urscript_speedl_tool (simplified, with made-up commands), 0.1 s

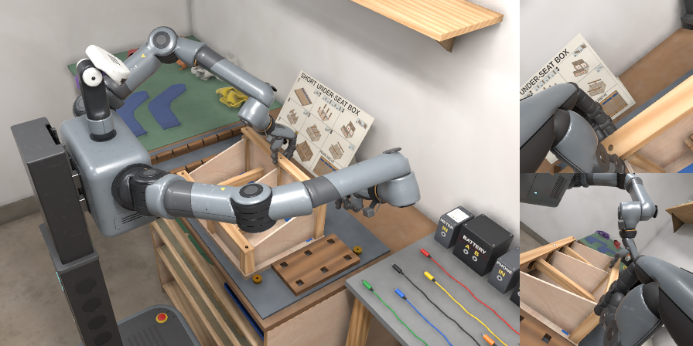R 224 918 1016, -21 95 23, -56 -31 77, 0, tips 24 44 81, 23 47 124, 6 44 75, -13 40 67. L 85 983 1319, 2 100 3, -83 3 -55, 27, tips 15 -14 125, 24 -58 126, 6 -57 125, -12 -33 68. Base. Camera 1196, 0 62 78, 100 -1 0

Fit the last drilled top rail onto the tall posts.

right: speedl(in_tool([0.000, 0.000, 0.000, 0.00, 0.00, 0.00]), a=5)
right: rq_move(255)
right: set_thumb([0.000, 0.000, 0.000])
right: set_index([0.000, 0.000, 0.000])
right: set_middle([0.000, 0.000, 0.000])
right: set_ring([0.000, 0.000, 0.000])
left: speedl(in_tool([0.001, -0.008, 0.003, -0.02, 0.03, 0.00]), a=5)
left: rq_move(223)
left: set_thumb([0.000, 0.000, 0.000])
left: set_index([0.000, 0.000, 0.000])
left: set_middle([0.000, 0.000, 0.000])
left: set_ring([0.000, 0.000, 0.000])
set_base([0.000, 0.000, 0.00])
